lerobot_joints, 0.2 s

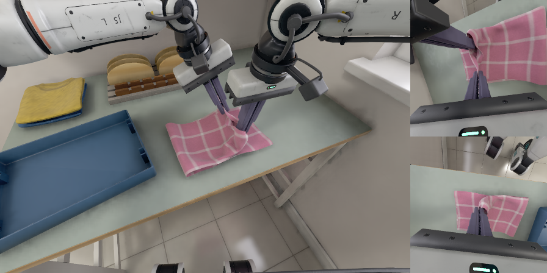R joints 113 35 -104 109 -77 78 -126, 441 -111 69, 12 7 -99, -31 95 3, 3. L joints 101 13 -96 76 -71 67 78, 522 -69 67, 6 -40 -92, -29 87 -40, 3. Torso joints 205. Base. Head -2 50. Camera 147 -3 389, 64 -2 -77, -4 -100 0
{"right_j1.pos": 113.3, "right_j2.pos": 35.4, "right_j3.pos": -103.5, "right_j4.pos": 109.4, "right_j5.pos": -77.4, "right_j6.pos": 78.3, "right_j7.pos": -126.4, "right_grip.pos": 2, "left_j1.pos": 100.8, "left_j2.pos": 12.8, "left_j3.pos": -96.0, "left_j4.pos": 76.0, "left_j5.pos": -70.8, "left_j6.pos": 66.8, "left_j7.pos": 78.2, "left_grip.pos": 3, "t1.pos": 205.0, "forward.pos": 0.0, "left.pos": 0.0, "turn_left.pos": 0.0, "pan.pos": -2.2, "tilt.pos": 50.1}

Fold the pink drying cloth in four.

{"right_j1.pos": 111.8, "right_j2.pos": 37.8, "right_j3.pos": -106.8, "right_j4.pos": 110.6, "right_j5.pos": -80.8, "right_j6.pos": 75.9, "right_j7.pos": -127.8, "right_grip.pos": 0, "left_j1.pos": 97.7, "left_j2.pos": 9.8, "left_j3.pos": -97.0, "left_j4.pos": 73.2, "left_j5.pos": -72.6, "left_j6.pos": 63.4, "left_j7.pos": 77.7, "left_grip.pos": 0, "t1.pos": 205.2, "forward.pos": 0.0, "left.pos": 0.0, "turn_left.pos": 0.0, "pan.pos": -2.2, "tilt.pos": 50.0}
